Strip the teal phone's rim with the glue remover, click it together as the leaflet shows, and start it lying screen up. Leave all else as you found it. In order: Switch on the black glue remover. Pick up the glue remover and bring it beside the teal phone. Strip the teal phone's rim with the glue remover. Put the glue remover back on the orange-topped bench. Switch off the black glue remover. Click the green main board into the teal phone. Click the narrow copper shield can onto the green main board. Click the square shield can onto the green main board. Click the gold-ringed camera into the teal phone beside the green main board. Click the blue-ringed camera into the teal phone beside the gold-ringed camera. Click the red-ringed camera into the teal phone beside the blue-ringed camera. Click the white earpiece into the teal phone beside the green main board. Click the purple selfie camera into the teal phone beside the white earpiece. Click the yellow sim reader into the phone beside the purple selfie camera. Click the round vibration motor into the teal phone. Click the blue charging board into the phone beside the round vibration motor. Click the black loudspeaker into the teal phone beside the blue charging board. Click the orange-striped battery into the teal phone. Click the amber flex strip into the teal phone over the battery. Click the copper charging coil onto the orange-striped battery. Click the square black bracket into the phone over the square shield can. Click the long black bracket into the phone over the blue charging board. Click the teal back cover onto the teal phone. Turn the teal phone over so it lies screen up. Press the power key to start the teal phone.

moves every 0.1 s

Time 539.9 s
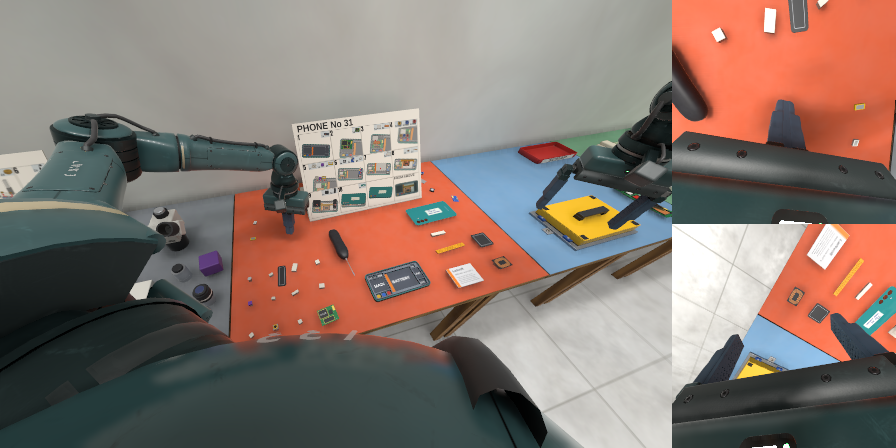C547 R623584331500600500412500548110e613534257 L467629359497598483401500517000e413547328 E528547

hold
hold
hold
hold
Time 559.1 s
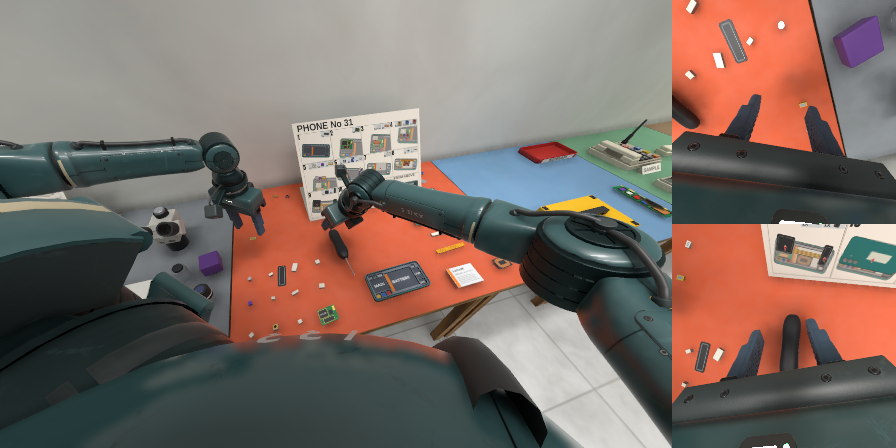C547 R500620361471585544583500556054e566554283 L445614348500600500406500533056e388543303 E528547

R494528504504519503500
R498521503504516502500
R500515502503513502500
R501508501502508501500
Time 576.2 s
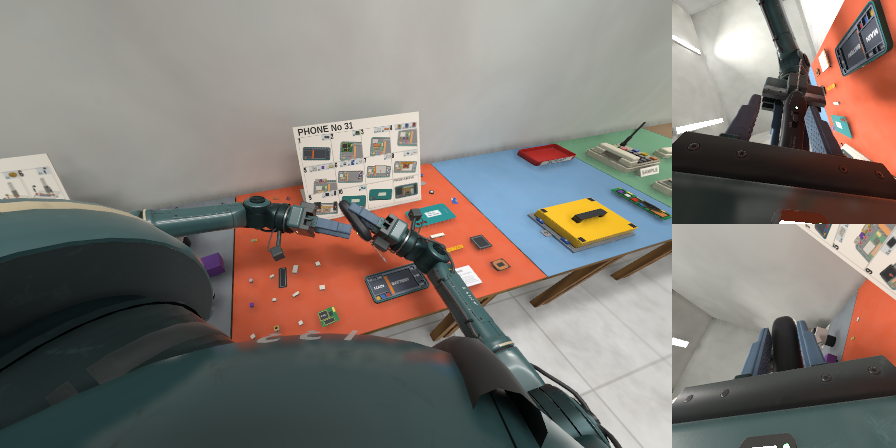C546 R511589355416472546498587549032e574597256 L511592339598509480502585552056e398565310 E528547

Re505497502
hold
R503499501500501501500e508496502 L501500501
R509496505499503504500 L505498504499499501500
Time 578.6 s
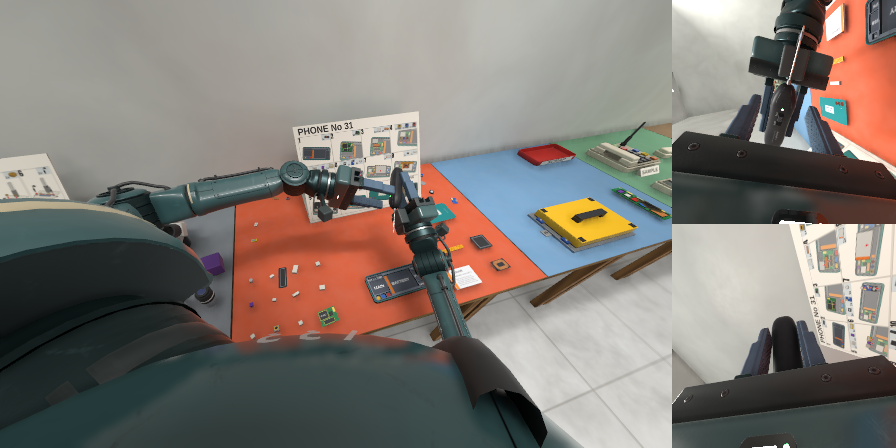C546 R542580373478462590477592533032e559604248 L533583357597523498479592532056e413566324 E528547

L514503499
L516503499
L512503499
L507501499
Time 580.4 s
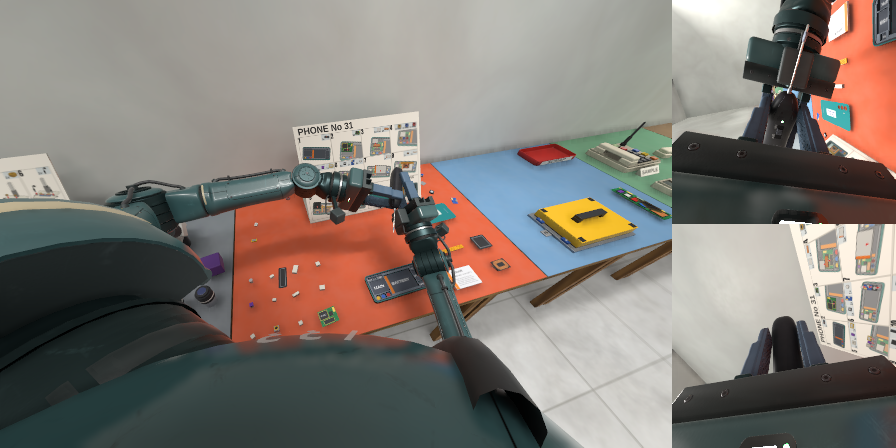C546 R542580373478462590477591533032e559604248 L539584357597524498478592532033e418567326 E528547

hold
hold
R500500501500500499524
hold
hold
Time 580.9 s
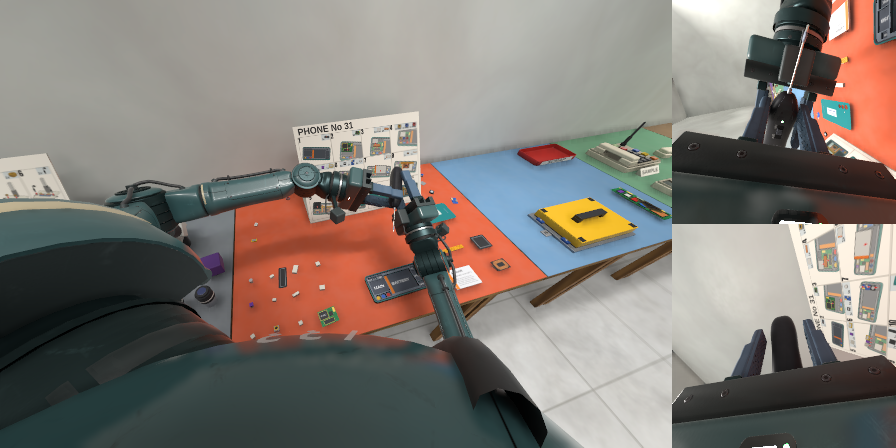C546 R542580373477462590477592533052e560604248 L539584357597524498478592532033e418567326 E528547

L501501498499501500500
R500499501
L500501500
hold
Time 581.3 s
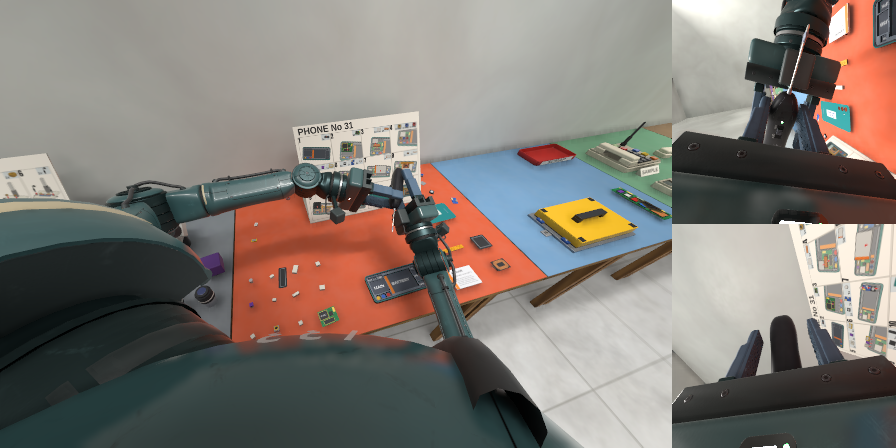C546 R542580373477462590478592533056e560604248 L539584357597524497479592532033e418567326 E528547

hold
hold
hold
L499499501
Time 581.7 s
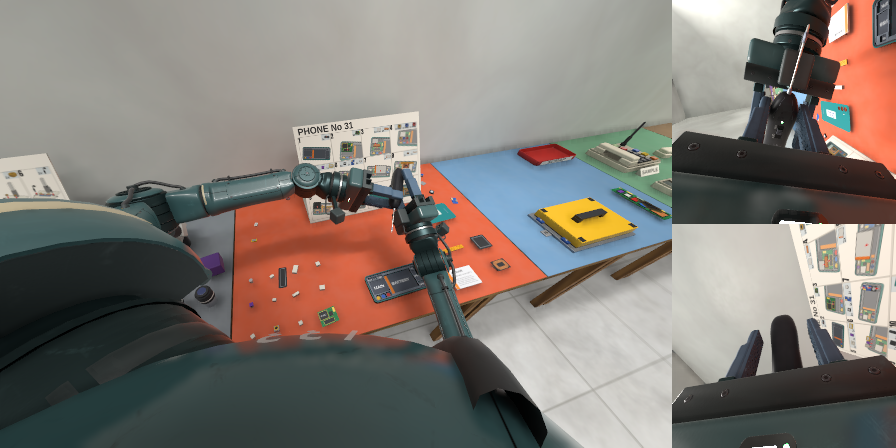C546 R542580373477462590478592533056e560604248 L539584357597524497478592532033e418567326 E528547

L494498501
L488497501
L481496500
L476495500501500501500
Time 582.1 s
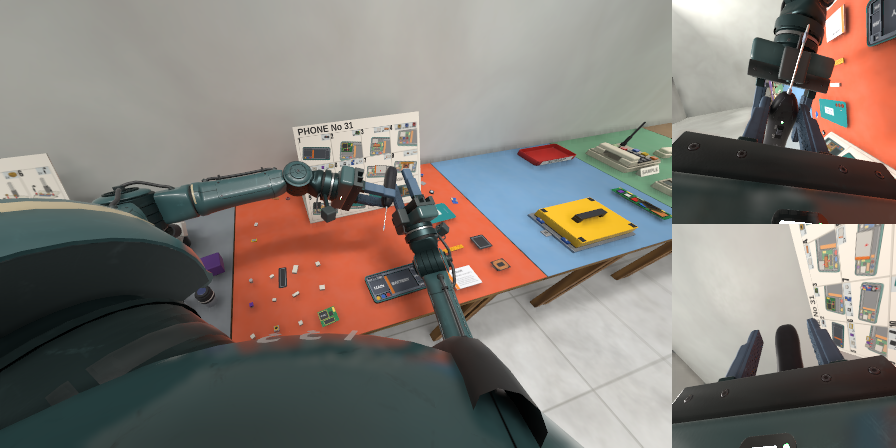C546 R542580373478462590478592533056e560604248 L533583357597524497478592532033e414566325 E528547

L469497500501501505500
L464500499502501510500
L461506498503501515500
L460510496504502518500
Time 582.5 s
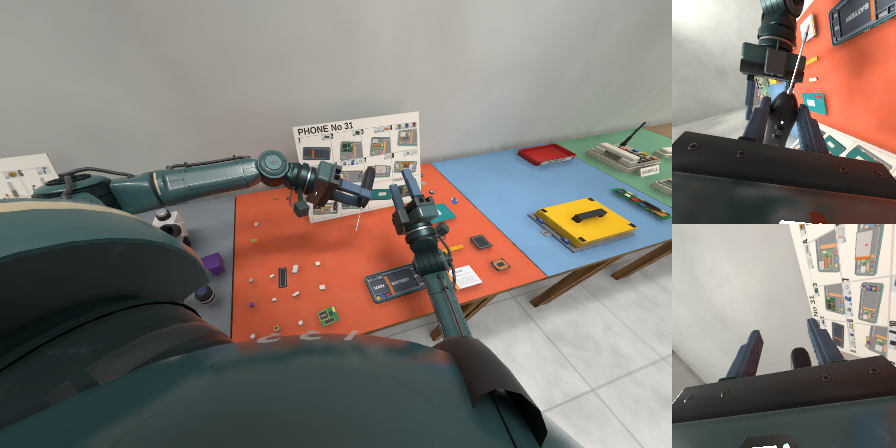C546 R542580373477462590478592533056e560604248 L518584356592540497464586535033e404557321 E528547

L459514497503502519500
R500498500501500500500 L458515498503502519500
R498494498503499497500 L459517499504502519500
R496488496505497494500 L460517500504502520500
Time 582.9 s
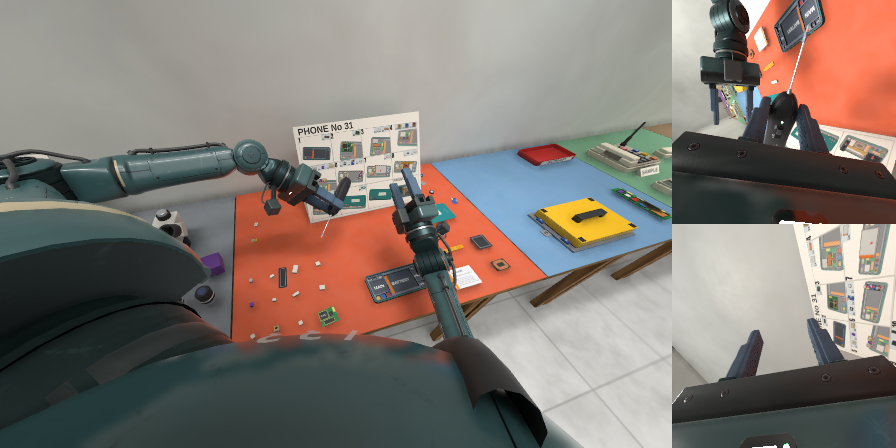C546 R542578372476460588480591535056e560604248 L501591355577563498443571540033e397547316 E528547

R494482493507495490500 L460518502504502520500
R492479491509494488500 L460518504504501519500
R490480490509493486500e526493504 L460519505504501519500
R489482489509493486500e527492504 L460519507504502519500
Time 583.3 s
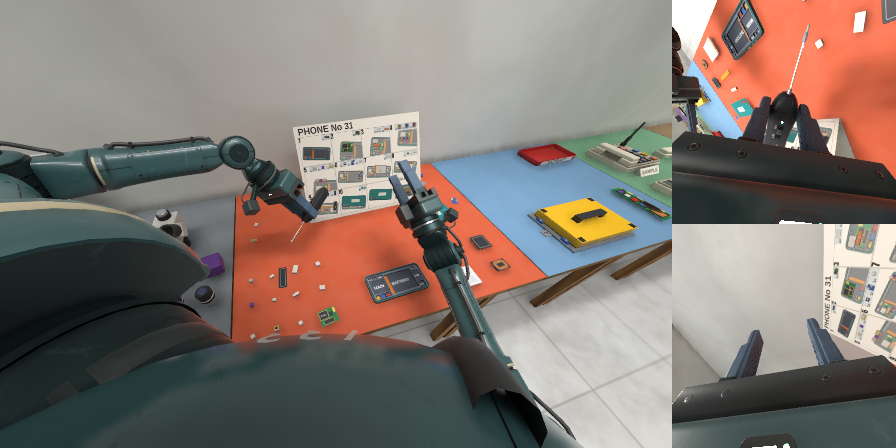C546 R538570369461456581493589545056e568602250 L484598357557582501426551544033e393542313 E528547

R489485487509493486500 L460520510504502519500
R488488486508493486500 L462520512503502519500
R488489486508492486500 L463520515503501520500
R489491486507492486500 L465520517504501520500
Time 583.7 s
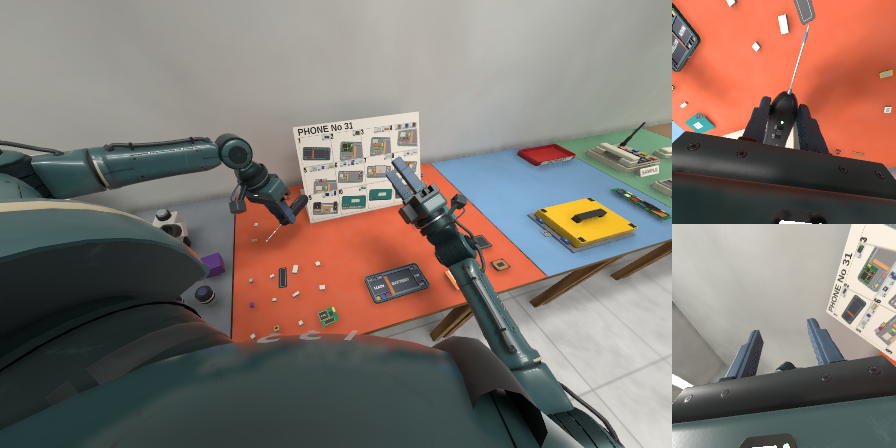C546 R534565363444456570505583555056e579599251 L468607363532595504416526548033e393542313 E528547

R490495485507492486500 L467520520504502519500
R489496484506492485500 L468520523504502518500
R490499484506492485500 L472520526503501516500e511507512
R491501483505492485500 L477520528503501512500e512508512
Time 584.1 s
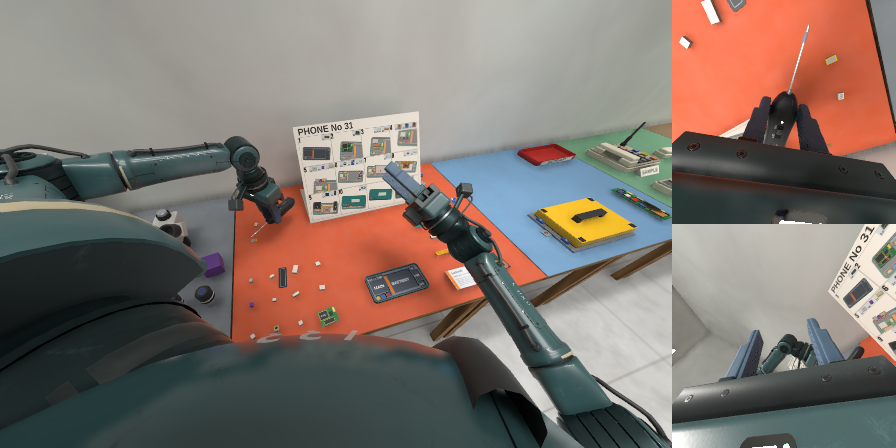C546 R529564357428464560515576564056e588594252 L455615372508599508414503550033e397546317 E528547

R492504483505492485500 L483520530
R493505483505492485500 L487521529501500502500
R494508483504492485500 L492521528
R496510483503492484500 L496520523
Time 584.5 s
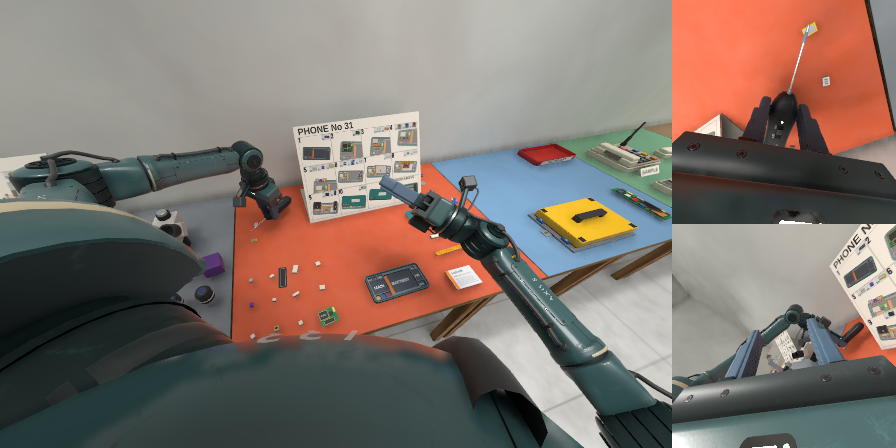C546 R527566349416478549523567570056e597588252 L450624384505600508414500551033e403551321 E528547

R498512482503492484500 L499519516
R500514482502492484500 L500518509
R502515482501492484500 L500515504
R504516483501493484500 L500511501
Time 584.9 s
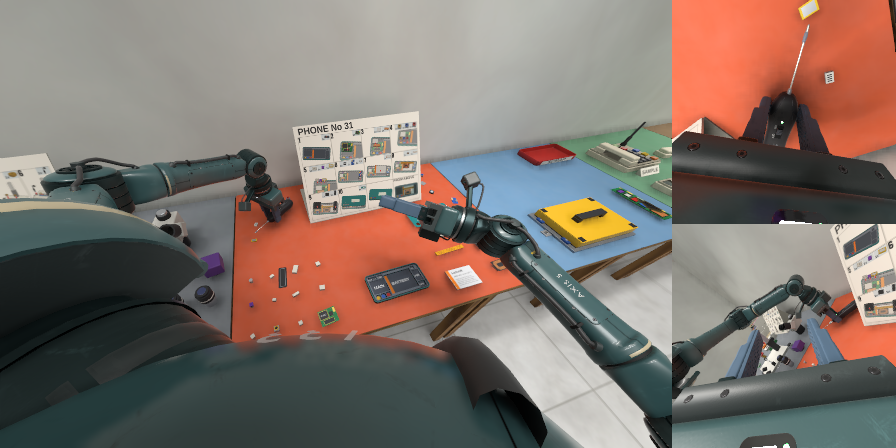C546 R527572342408498539530559575056e605581251 L450631388505599509414500550033e407555324 E528547

R506517483501493484500 L501506500
R508518483500494483500 L501504499
R511519483500494483500 L500503500
R513520483499494483500 L500503500
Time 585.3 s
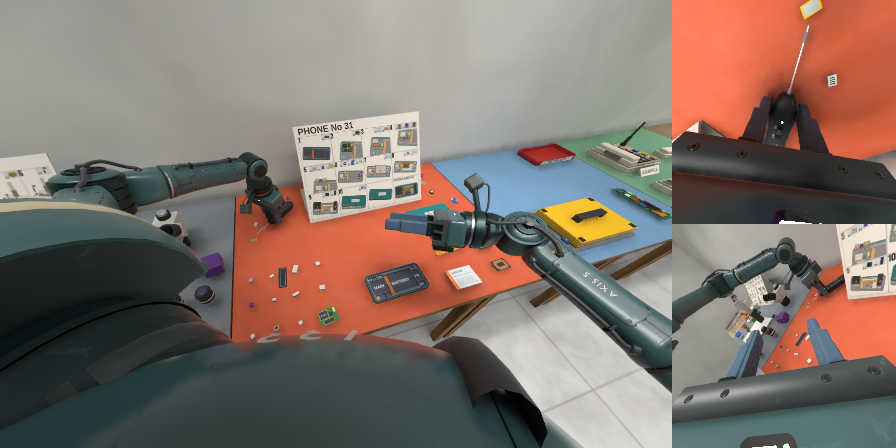C546 R531580335407520531537550578056e613573250 L450633388505599509414500550033e407556324 E528547

R516521483499494483500 L500503500
R515518485499495485500
R510511491499498491500 L500501500
hold
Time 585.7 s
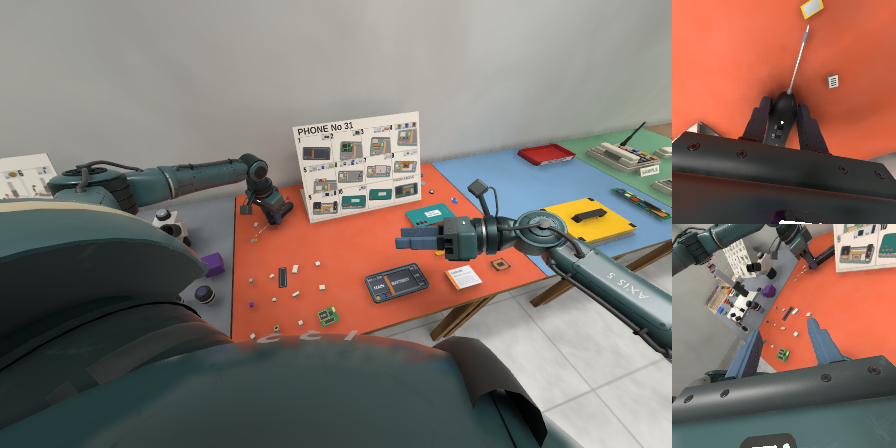C546 R536586330411536526541545579056e617567248 L450633388505599509414500550033e407556324 E528547

hold
hold
hold
hold
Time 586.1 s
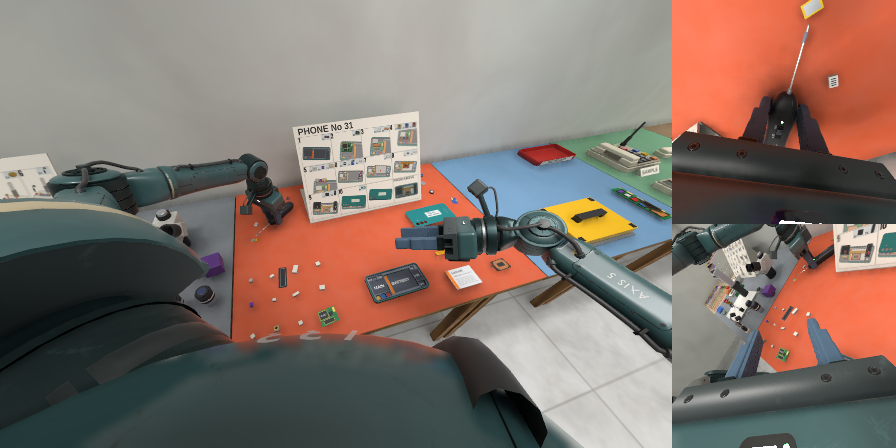C546 R536586330411536526541545579056e618567248 L450633388505599509414500550033e407556324 E528547

hold
R499500501
hold
hold
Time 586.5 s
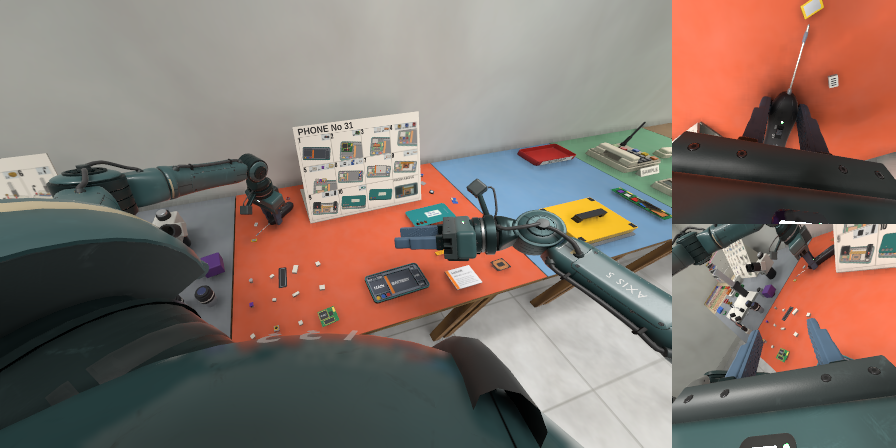C546 R535586330411536526541545579056e617567248 L450633388505599509414500550033e407556324 E528547

hold
hold
hold
hold
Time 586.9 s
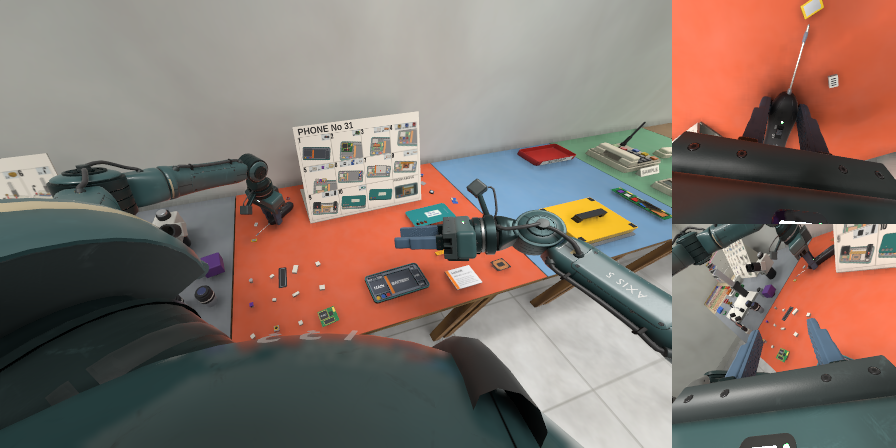C546 R535586330411536526541545579056e617567248 L450633388505599509414500550033e407556324 E528547

hold
hold
hold
hold
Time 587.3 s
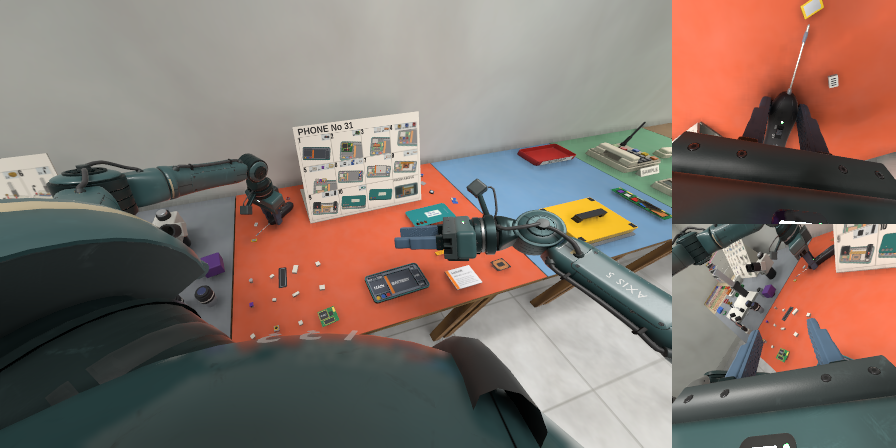C546 R535586330410536526541545579056e617567248 L450633388505599509414500550033e407556324 E528547

hold
hold
hold
hold
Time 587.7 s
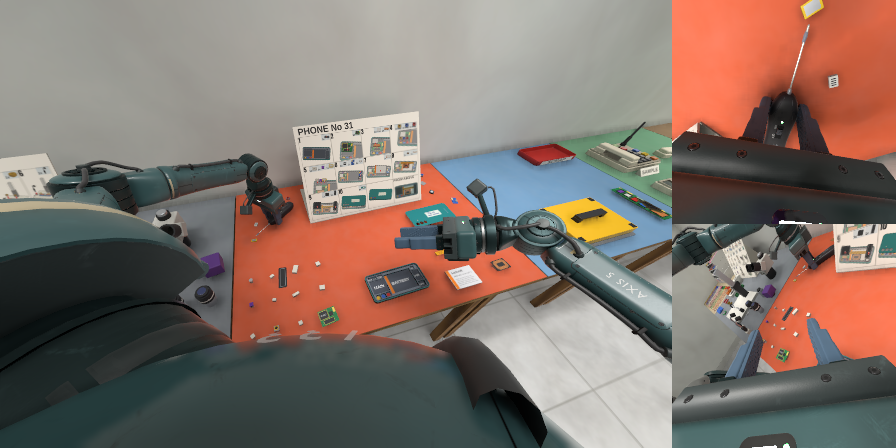C546 R535586330411536526541545579056e617567248 L450633388505599509414500550033e407556324 E528547

hold
hold
hold
hold
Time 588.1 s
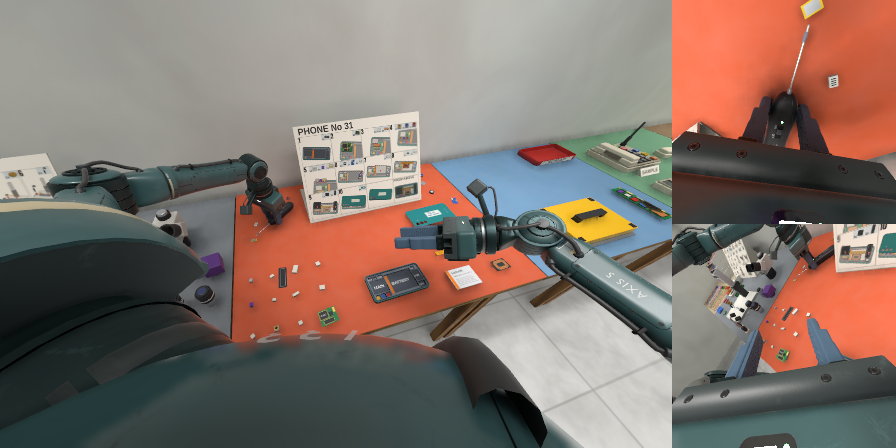C546 R535586330411536526541545579056e617567248 L450633388505599509414500550033e407556324 E528547

hold
hold
hold
hold
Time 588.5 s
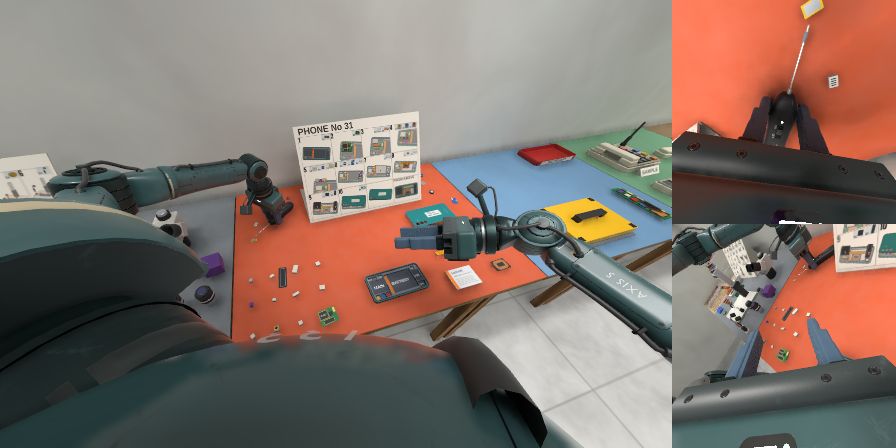C546 R535586330411536526541545579056e617567248 L450633388505599509414500550033e407556324 E528547

hold
hold
hold
hold
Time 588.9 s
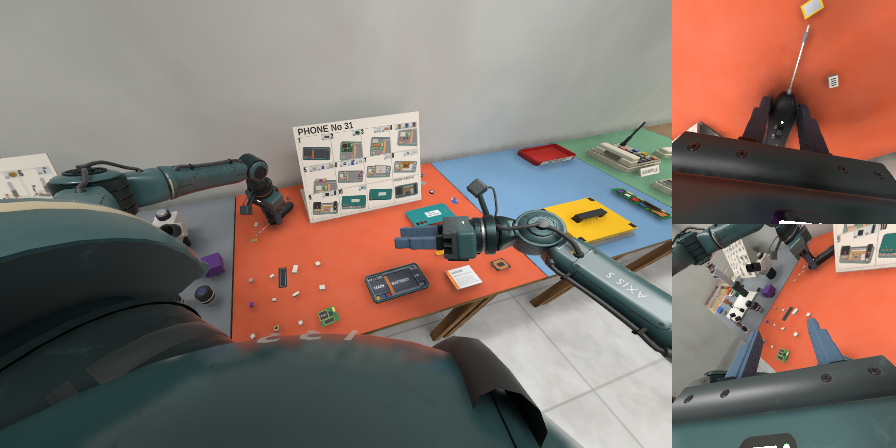C546 R535586330411536526541545579056e617567248 L450633388505599509414500550033e407556324 E528547

hold
hold
hold
hold
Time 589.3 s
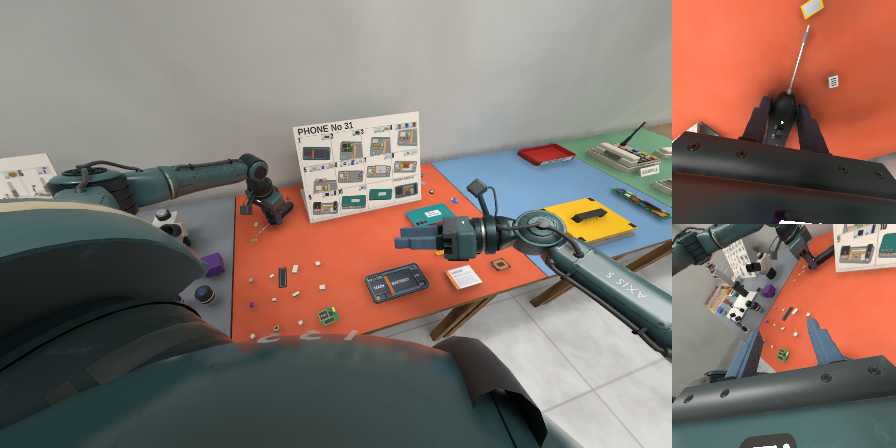C546 R535586330411536526541545579056e617567248 L450633388505599509414500550033e407556324 E528547

hold
hold
hold
hold
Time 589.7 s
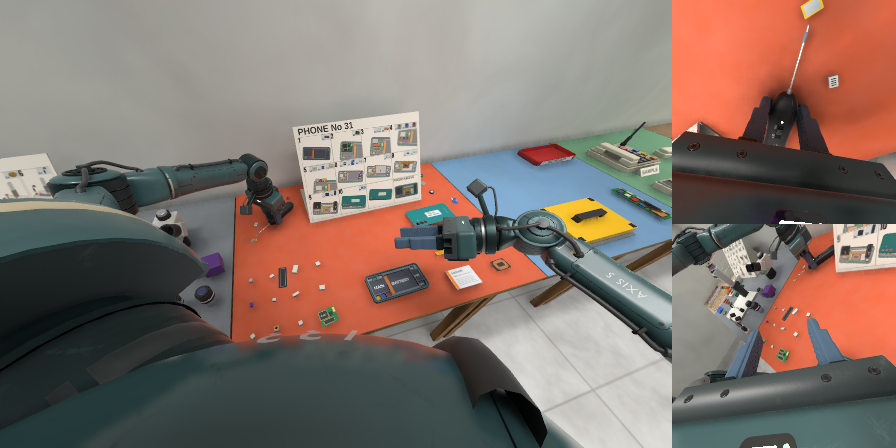C546 R535586330411536526541545579056e617567248 L450633388505599509414500550033e407556324 E528547

hold
hold
hold
hold
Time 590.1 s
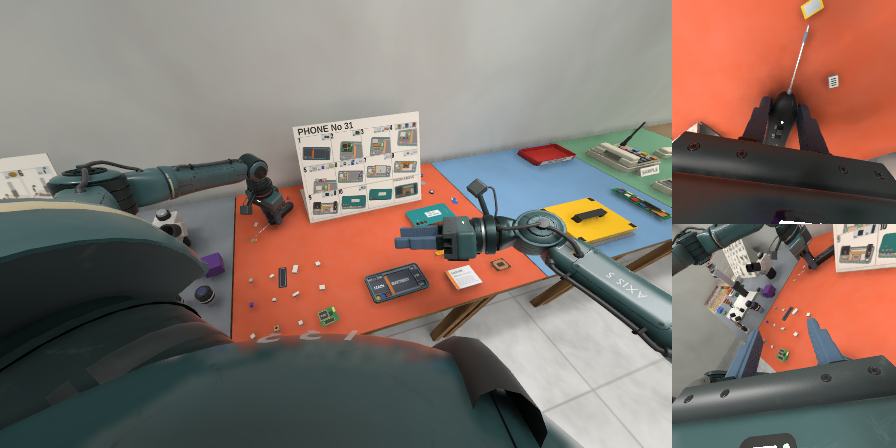C546 R535586330411536526541545579056e617567248 L450633388505599509414500550033e407556324 E528547

hold
hold
hold
hold
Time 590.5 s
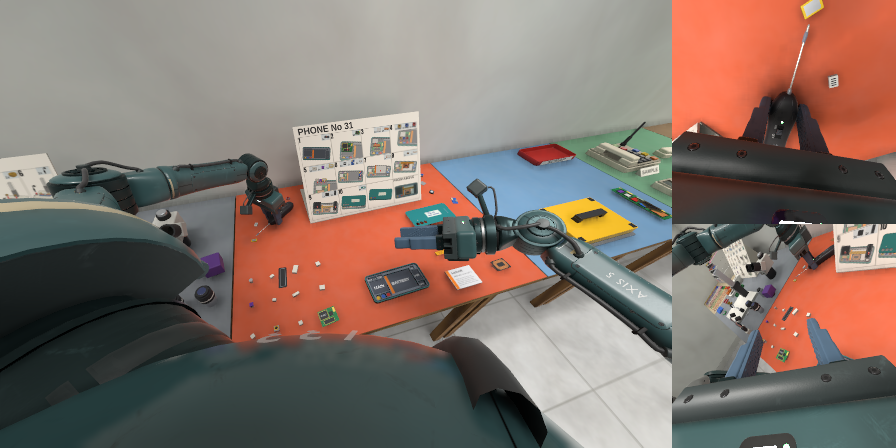C546 R535586330411536526541545579056e617567248 L450633388505599509414500550033e407556324 E528547

hold
hold
hold
hold
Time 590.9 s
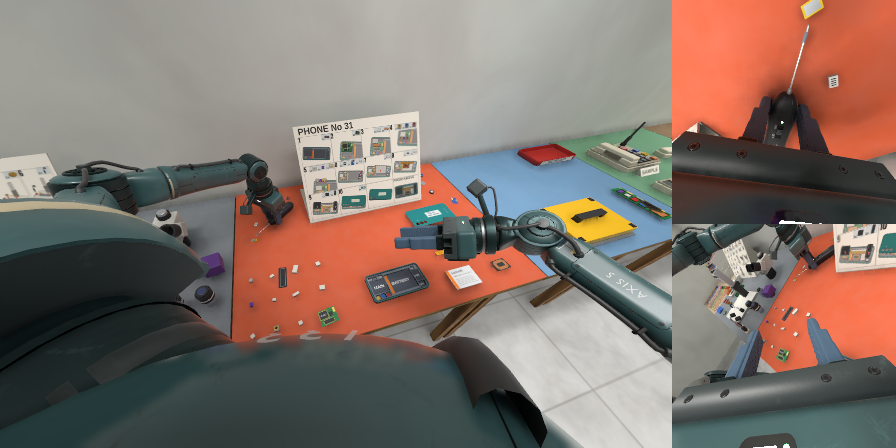C546 R535586330411536526541545579056e617567248 L450633388505599509414500550033e407556324 E528547

hold
hold
hold
hold
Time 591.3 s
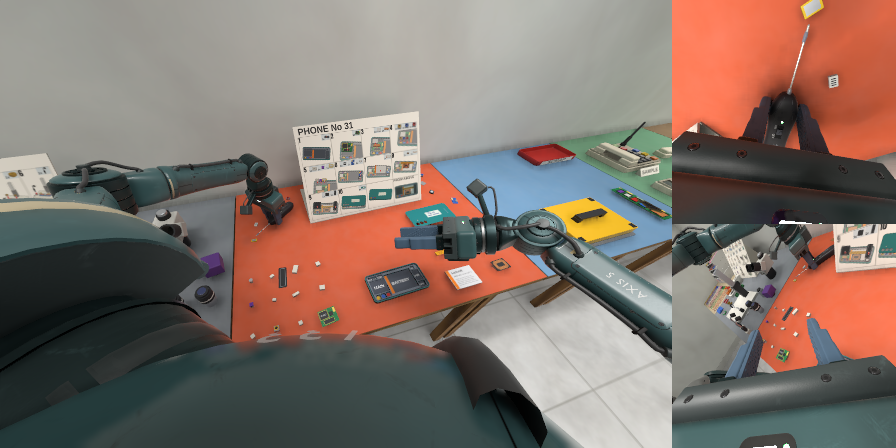C546 R535586330411536526541545579056e617567248 L450633388505599509414500550033e407556324 E528547

hold
hold
hold
hold
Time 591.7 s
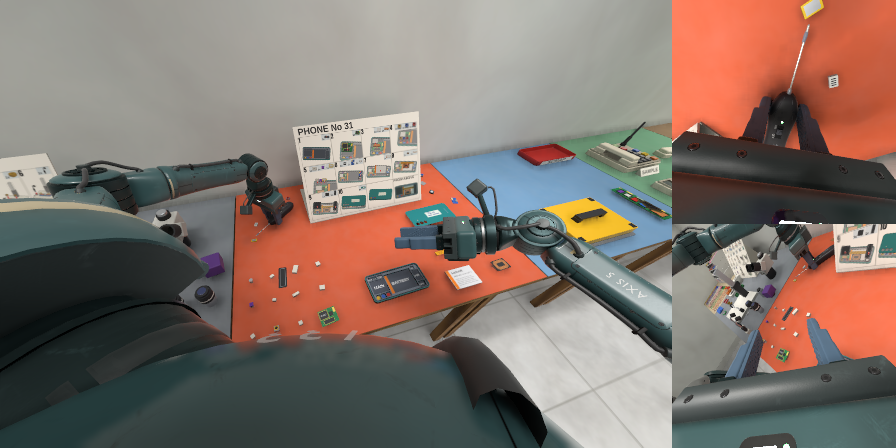C546 R535586330411536526541545579056e617567248 L450633388505599509414500550033e407556324 E528547

hold
R510508493499498493500 L500501500499500500515
R519516486498497486500
R526519483497496483500 L500500500
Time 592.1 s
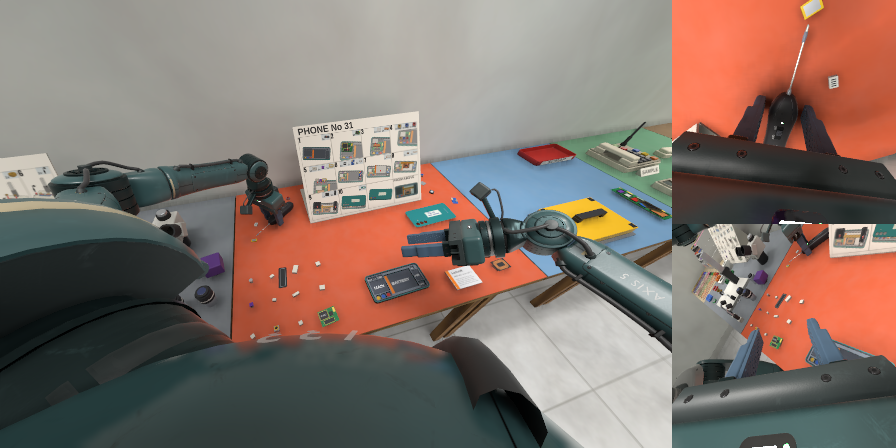C546 R540590327415548523545541580056e620564247 L450634388505600508414500550048e408556324 E528547

R527519483497497483500 L500498500
R529519483497497483500 L500494500
R530518482496498483500 L500489500
R533516482496498482500e510480491 L500485500
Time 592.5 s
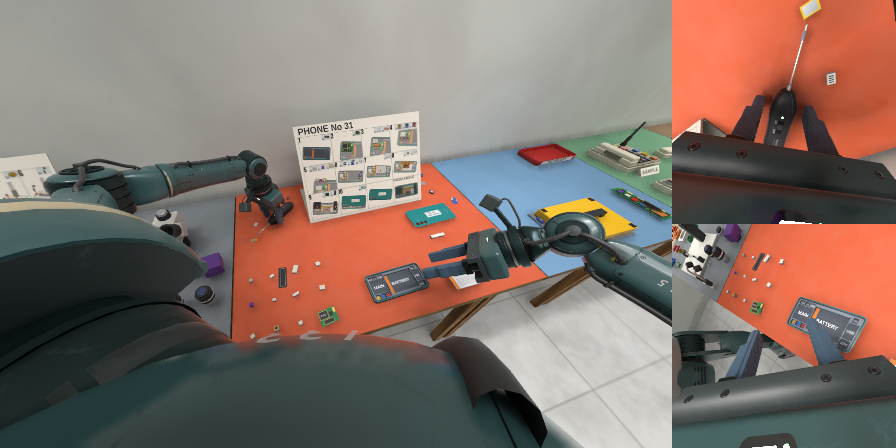C546 R553598320429568518551533579056e624557243 L450630388505600508414500551048e407555324 E528547

R534515483496499482500e510479490 L500485501
R536514482496500483500 L503485505498500502500
R538513481495500483500 L505486509495500503500
R539511481495500483500 L507490511494500504500
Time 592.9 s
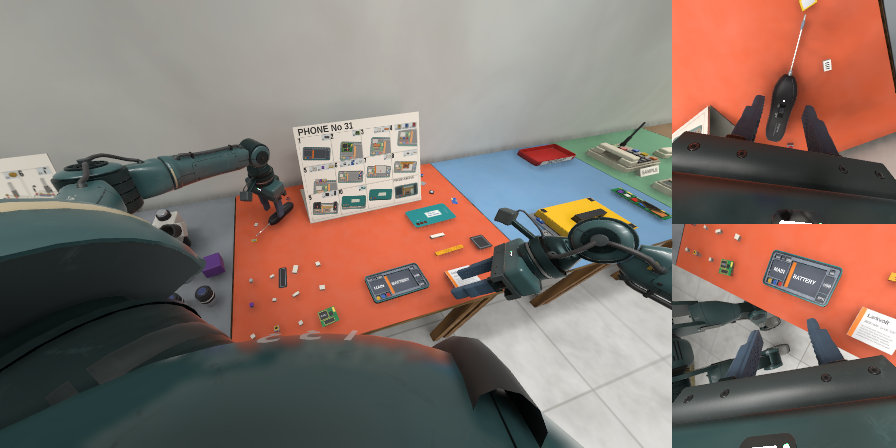C546 R568603312448584513558524578056e628550238 L451625390503600504414500550048e409554326 E528547

R539509481495501482500 L507496510494500504500
R540507480495502482500 L504499506
R542505479495503483500
R542503479495503484500
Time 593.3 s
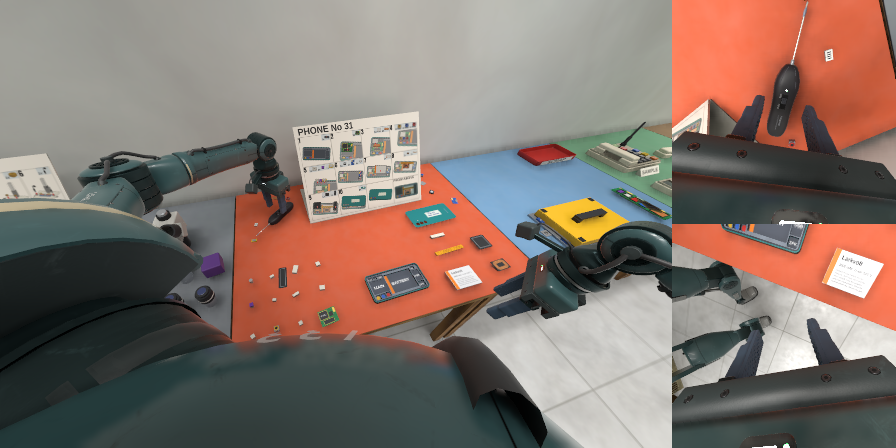C546 R585606304471595508565514574056e631545232 L453624392500600500414500551048e415556330 E528547

R542501478495503483500 L500500500
R541500477495504483500
R540498477495504484500e504489483
R533497481496504487500e503490486
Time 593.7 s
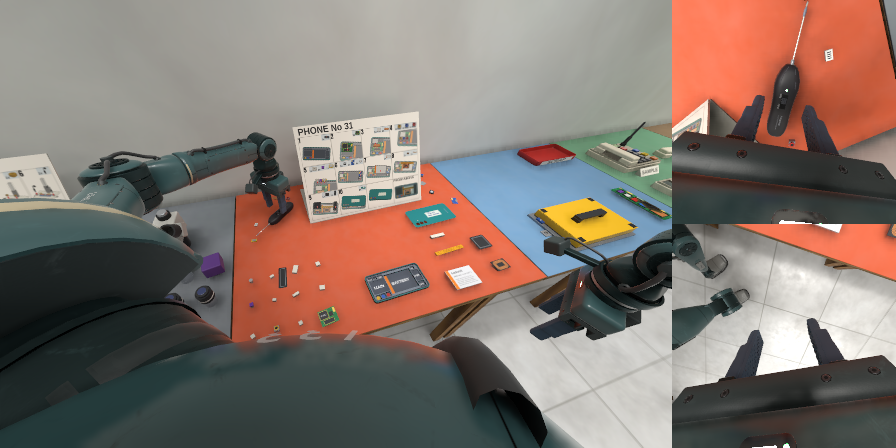C546 R602606294494600502571503570056e633541225 L453624392500600500414500551048e415556330 E528547

R524497486497503490500e502492490
R513499492
hold
R500500500499500500500
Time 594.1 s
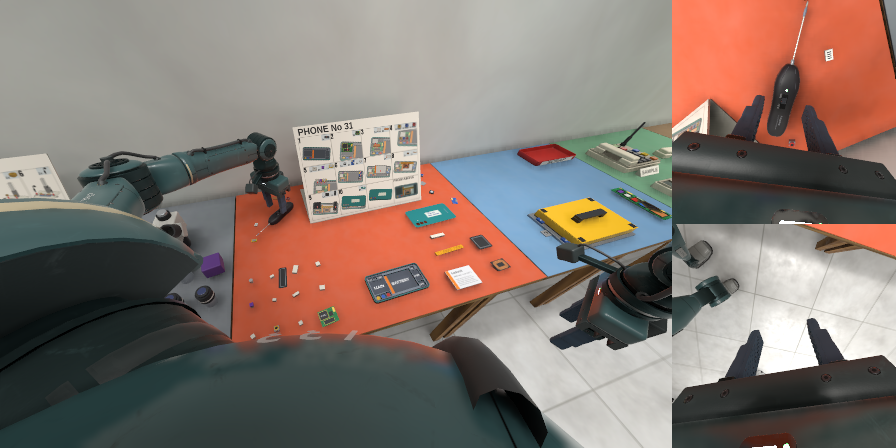C546 R607605291500600501573500569056e633539222 L453624392500600500414500551048e415556330 E528547

hold
hold
hold
hold
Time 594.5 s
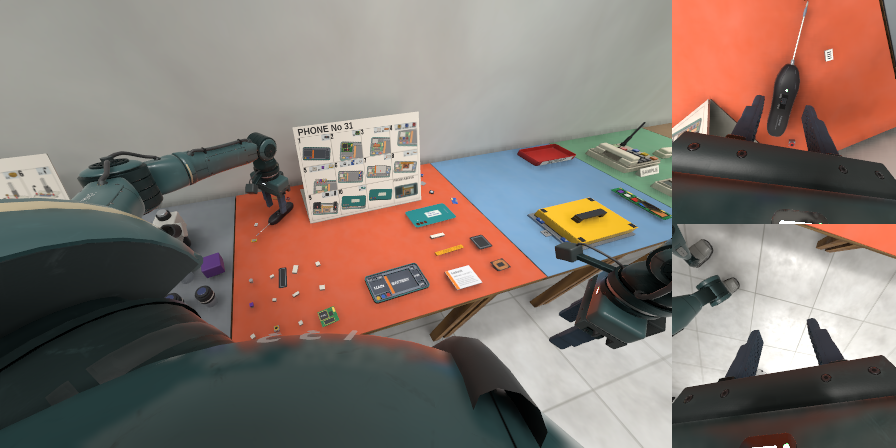C546 R607605291500600500573500569056e633539222 L453624392500600500414500551048e415556330 E528547

R500500500
hold
hold
L500500500500500500460
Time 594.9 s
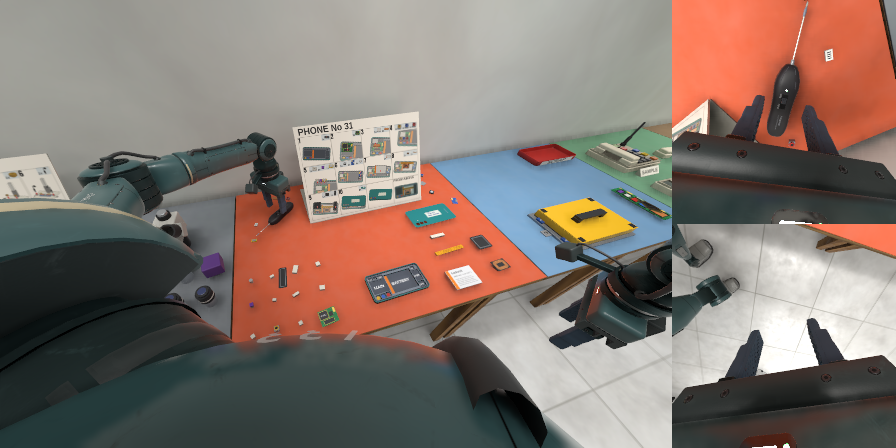C546 R607605291500600500573500569056e633539222 L453624392500600500414500550047e415556330 E528547

L500500500500500500460
L500500500500500500460
L500500500500500500467
hold
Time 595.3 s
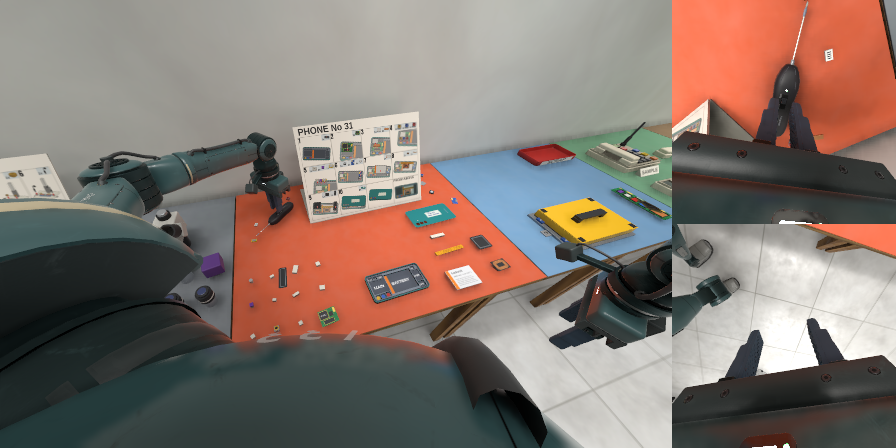C546 R607605291500600500573500569056e633539222 L453624392500600500414500550010e415556330 E528547

hold
hold
hold
L500502500
